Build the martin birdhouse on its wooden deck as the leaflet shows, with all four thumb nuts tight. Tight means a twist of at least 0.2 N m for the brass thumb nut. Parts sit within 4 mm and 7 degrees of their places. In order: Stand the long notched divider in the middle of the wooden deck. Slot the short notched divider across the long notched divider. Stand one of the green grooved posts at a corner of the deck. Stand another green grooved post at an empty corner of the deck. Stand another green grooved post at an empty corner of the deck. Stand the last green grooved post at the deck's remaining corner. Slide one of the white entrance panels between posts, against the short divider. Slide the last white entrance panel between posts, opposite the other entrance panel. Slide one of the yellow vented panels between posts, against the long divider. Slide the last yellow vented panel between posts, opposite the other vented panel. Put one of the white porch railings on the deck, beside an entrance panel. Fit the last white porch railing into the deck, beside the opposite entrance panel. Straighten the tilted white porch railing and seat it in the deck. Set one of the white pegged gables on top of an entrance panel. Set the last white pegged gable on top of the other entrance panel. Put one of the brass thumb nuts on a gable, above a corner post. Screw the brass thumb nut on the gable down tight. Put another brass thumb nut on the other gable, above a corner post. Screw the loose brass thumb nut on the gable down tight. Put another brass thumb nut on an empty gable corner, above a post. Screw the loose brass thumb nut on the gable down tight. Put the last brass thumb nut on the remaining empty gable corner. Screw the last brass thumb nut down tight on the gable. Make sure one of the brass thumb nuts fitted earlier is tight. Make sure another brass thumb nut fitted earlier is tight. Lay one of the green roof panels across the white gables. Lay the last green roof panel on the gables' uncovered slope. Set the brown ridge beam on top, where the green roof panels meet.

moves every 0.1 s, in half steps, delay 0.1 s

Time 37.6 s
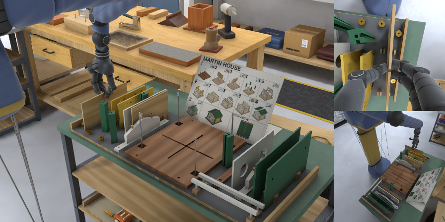C529 R422701670496600504424494564003t500486677i515513679m485512679e485560593

Rt500511495i500491496m500491496
Rt500523487i500483491m500483491
Rt500532481i500477487m500477487
hold
Rm500477488
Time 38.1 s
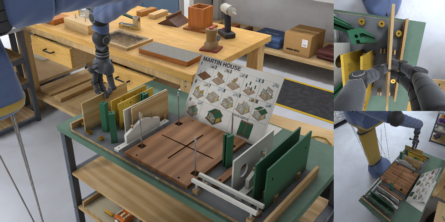C529 R422701670496600504424494564000t500488676i515510678m485510678e485560593

hold
hold
R498484499e500488500
R498468499e503478499
R498442499e509462493
R503420497500502500500e511450487
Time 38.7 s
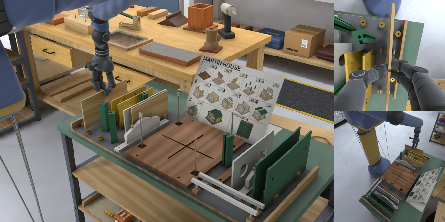C529 R422694670496600504424494564000t500489676i515510678m485510678e486555592

R512406489500508500500e519444475
R522404480500514500500e528442463
R530404475499518502500e533444454
R538406471497520501500e535444449
R545416463497524501500e537458443
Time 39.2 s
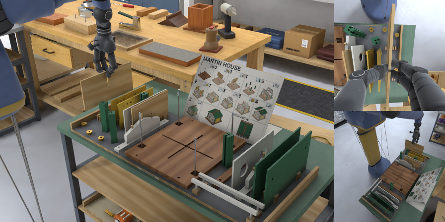C529 R430669664496600505433493574000t500489676i515510678m485510678e494538581

R555428458498530499500e543464433
R562444452500534500500e542472430
R566460447497536501500e543484426
R566474447497536501500e544494424
R566486447497536501500e541502426
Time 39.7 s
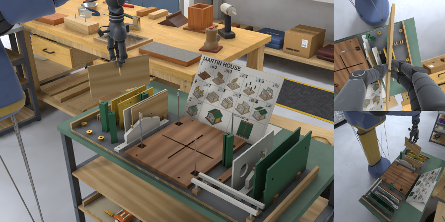C529 R447655651497600506460493591000t500489676i515510678m485510678e506531560

R566494447498536499500e539508427
R565496449498536499500e534506429
R565496449500536500500e533510425
R566496447500536500500e532512422
R566500445498538499500e525508428
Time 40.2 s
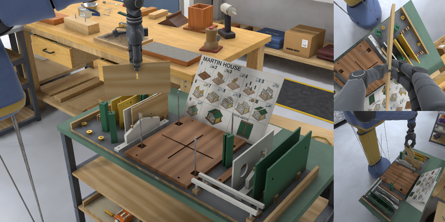C529 R467655636498600507494493600000t500489676i515510678m485510678e516533539

R566502447498536499500e523508430
R566506447499536502500e522514427
R566510447499536502500
R566518447498536499500
R565526449499536497500
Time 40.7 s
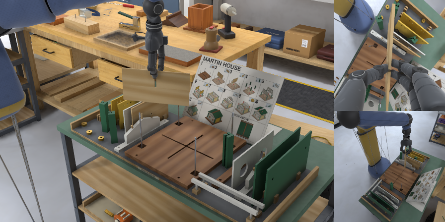C529 R486658621499600507529494596000t500489676i515510678m485510678e522536519

R562540450500534500500e513532439
R557556452500532500500e512536443
R554568456500530500500e510546455
R550574461500528500500e508552458
R546578461501526498500e506554464
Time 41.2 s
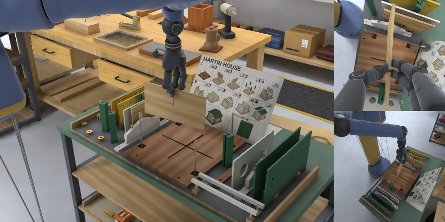C529 R503675609501600507556494583000t500489676i515510678m485510678e525547505

R541578462499524497500e506552472
R530564475501518498500e503542480
R514552486501510498500e501536490
R502534494e503526499
R500512500
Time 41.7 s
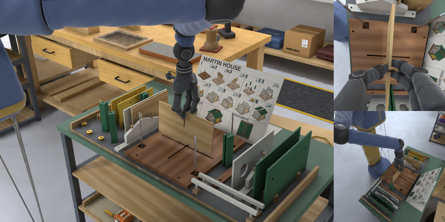C529 R511692603502600506567494574000t500489676i515510678m485510678e525557502

R498508499
R496504499
hold
hold
R497496501500502500500
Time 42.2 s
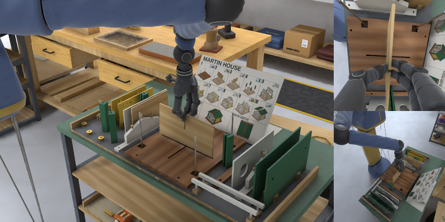C529 R511694602502600506567494574000t500489676i515510678m485510678e525558502

hold
hold
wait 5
R499502502503500499500
R501506504503500497500
R499506502
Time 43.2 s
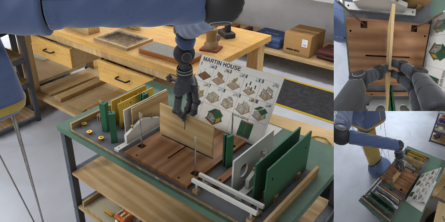C529 R511694603503600507568493573000t500489676i515510678m485510678e525559501

R497506501
R498504499
R498502499
R499500497
R501500496
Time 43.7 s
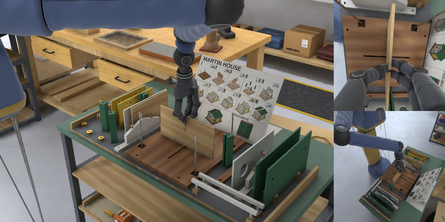C529 R512697603503600508567492573000t500489676i515510678m485510678e525560501

R501502496
R498504499
R492504504499500497500
R490504505498500495500
R492502504
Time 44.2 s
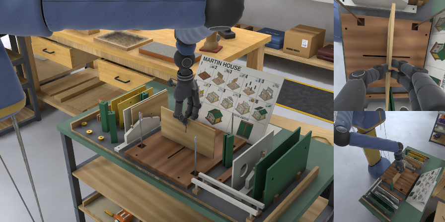C529 R512698603504600507567492573000t500489676i515510677m485510678e525561503

hold
hold
R498500499
R497504501t500523488i500482491m500482491
R497502501497500501500t500508497i500494498m500494498
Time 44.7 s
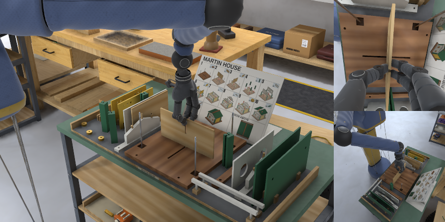C529 R511699603505600507567491573000t500489676i515510677m485510678e525562504

Rt500499500i500501500m500501500
R496500501500500500500t500498500i500502500m500502500
Rt500498500i500502500m500502500
hold
Rt500497500i500503500m500503500
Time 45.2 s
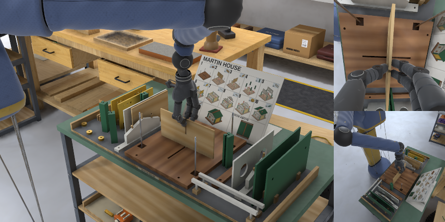C529 R511700604505600506567492573004t500486676i515513678m485513678e525562504

Rt500494500i500505500m500505500
Rt500495500
Rt500497500
Rt500498500i500503500m500503500
R497496501
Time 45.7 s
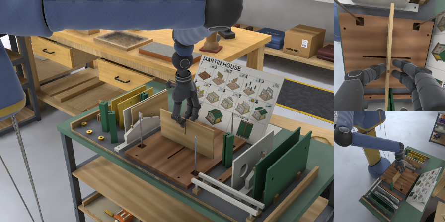C529 R511700604505600506567492573014t500480676i515517678m485518678e525562504

R497490501e500494500
R498474499e500484500
R496456501
R490442505500494500500
R486434514503486499500
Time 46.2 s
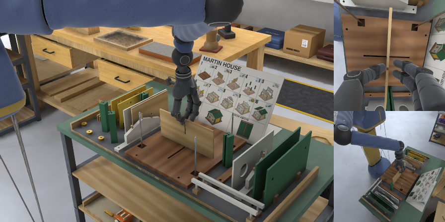C529 R511693604505600506567492574017t500479676i515519678m485519678e525557503

R476456521503476499500e499474508
R466474530504468501500
R463486533504464501500
R463490532504464499500
R463490532506464500500t500503499i500497499m500497499
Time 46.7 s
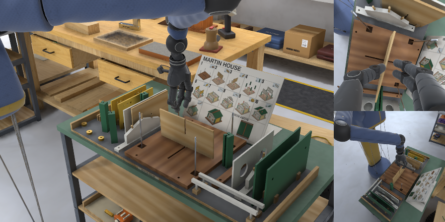C529 R504685611503599511545489589017t500479676i515519678m485519678e525552507

R463492532506464500500t500499500i500500501m500499500e498494518
R463492532504464499500t500503499i500497499m500497499e496496522
R463492532504464499500t500507498i500495498m500495498e499500521
R463494532506464502500t500500501i500501500m500501501e498502516
R465492532506464502500t500497501i500502501m500502501
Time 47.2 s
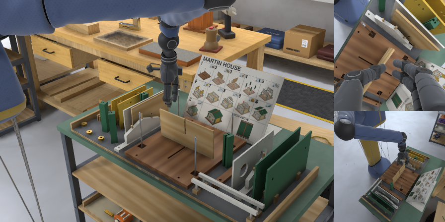C529 R494683620499599516511485598009t500484675i515516677m485516677e524550513

R462500529504464501500t500496502
R465496534506464500500
R463498532506464500500
R464500530504464499500t500501500i500499500m500499500e497500527
R463500532504464499500e496496530
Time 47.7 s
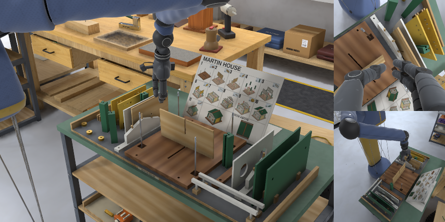C529 R484683629492598518477480595015t500480677i515518678m485518678e523551521

R465502532506466500500e494500530
R463506532506466500500
R465502534506464500500
R463508532504464499500
R463510532504466499500
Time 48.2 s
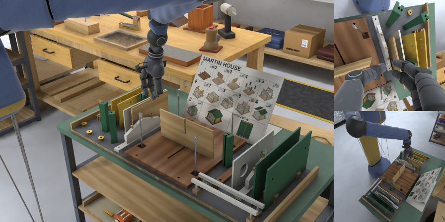C529 R475685638486597519446476581014t500481677i515517678m485517678e520551531

R468514529506468502500e490508535
R472520524504472501500
R482518515503482499500
R492514506
R496508499
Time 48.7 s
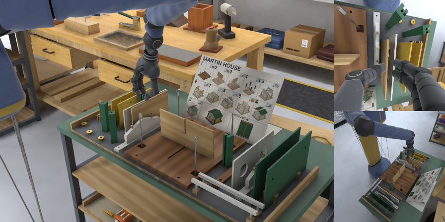C529 R468690644481597518428474565014t500481677i515517678m485517678e518553539

R496504499502500501500
hold
hold
hold
R496504501
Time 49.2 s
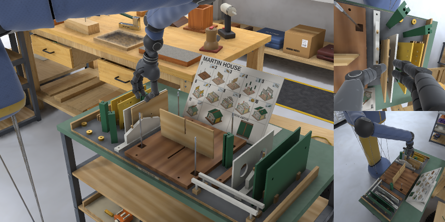C529 R468691644481596518428473565014t500481677i515517678m485517678e518554539

R496514499
R498526499
R497532501
R497528501
R496518499
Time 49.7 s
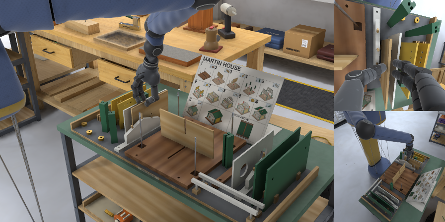C529 R468699644481596518429473565014t500481677i515517678m485517678e518559540

R496506499500500500500
hold
hold
Rt500504500i500496500m500496500
Rt500505500i500495500m500495500
Rt500505500i500495500
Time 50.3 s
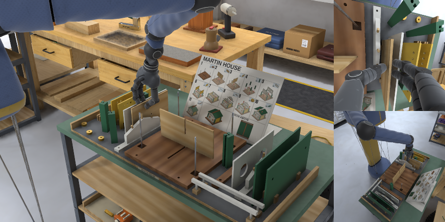C529 R468700644480596518429473565011t500483677i515516678m485516678e518560540

Rt500505500i500495500m500495500
Rt500505500i500495500m500495500
Rt500501500i500499500m500499500
Rt500512494i500491496m500491496
Rt500523487i500482491m500483491
Rt500531481i500475487m500476487
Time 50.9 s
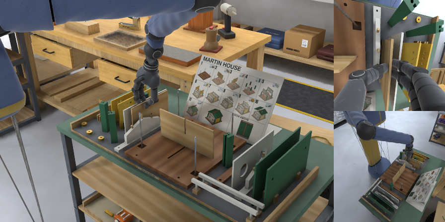C529 R468700644480596518429473565002t500487677i515512678m485512678e518560540

Ri500476488m500477488
Rt500529483m500476488
Ri500476488
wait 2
R496494501494500494500e491486531
R495492502486500485500
R494486506480500478500
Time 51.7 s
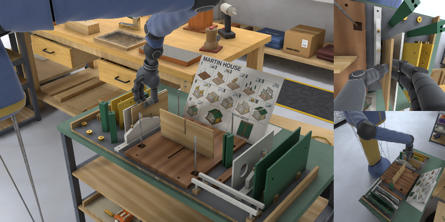C529 R468699644484598515428478565000t500489676i515511678m485511677e516557546

R492478506480500478500
R494452504488500485500
R498426499e493448508
R501404496e500434489
R499394496498500499500e498432487
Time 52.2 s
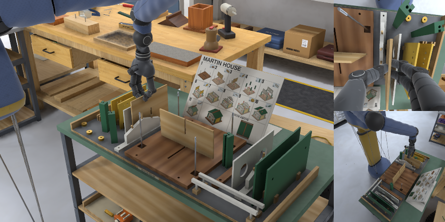C529 R468687644496600505426494567000t500488676i515510677m485510677e511543554

R505394491e502436475
R515400482e508442458
R527406467499500502500e516448438
R538414454499500504500e518450426
R545420446e518454419
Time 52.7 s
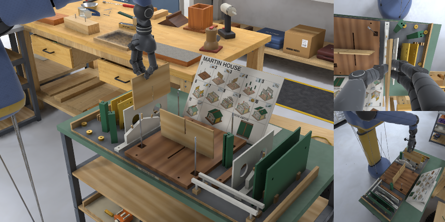C529 R473660638496600505426494567000t500488676i515510677m485510677e514526540

R549430441499500504500e518464413
R553456434501500504500e520482407
R560484426e520498407
R564508423499500504500e520512409
R564522423499500504500e518520413
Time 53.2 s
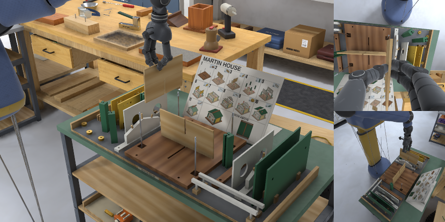C529 R489649619492600505426491567000t500488676i515510677m485510677e519522514

R561526424501500503500e515524416
R558526425499500502500e512522417
R547526440499500502500e508526441
R532524458e506522460
R516518478e504514478
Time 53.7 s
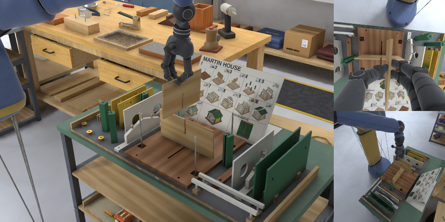C529 R505657601489599505427488567000t500488676i515510677m485510677e522527495

R505514491e503512492
R499508497e503510499
R496502499e502508501
R496500501e501502496
hold
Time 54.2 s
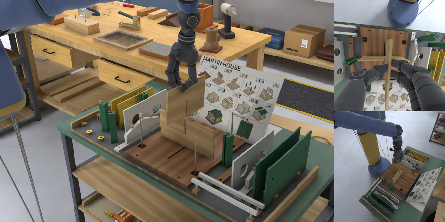C529 R507660598489599505427488567000t500488676i515510677m485510677e522528495

hold
hold
hold
R498496499500500500500
hold
hold
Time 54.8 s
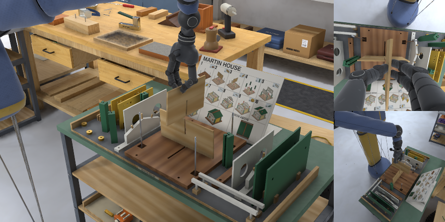C529 R507660598489599505427488567000t500488676i515510677m485510677e522528495

R496496501
hold
R496502501499500497500
R496506499
R496510499499502496500
R498510499
R496510499
